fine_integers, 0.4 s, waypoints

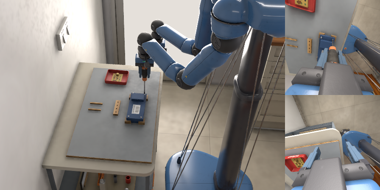R 312 -453 102, 0 0 -100, -100 8 0, 86. L 382 -180 193, 0 0 -100, -100 5 0, 33. Base. Camera 376 1392 1468, 1 -74 -67, -100 -1 0
31196,-45337,10160,-21268,23118,20,8630,38169,-17989,19320,-21630,22776,-19,3252,0,0,0

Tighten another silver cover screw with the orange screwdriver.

31196,-45285,10135,-21190,23186,71,8630,38014,-17987,19311,-29528,10677,-13,1,-50,52,1
